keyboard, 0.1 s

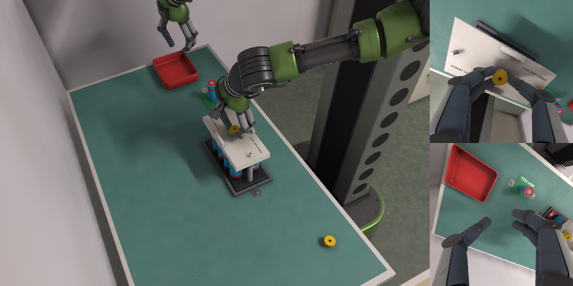R -144 653 933, 0 100 0, 87 0 -49, 35, tips 0 -26 145, 12 26 146, -12 26 146. L 7 720 654, 2 100 0, -75 1 66, 17, tips 0 17 145, 12 -17 146, -12 -17 146. Base. Camera 1557, -4 76 64, 100 6 0

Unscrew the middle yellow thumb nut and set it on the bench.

L> x15
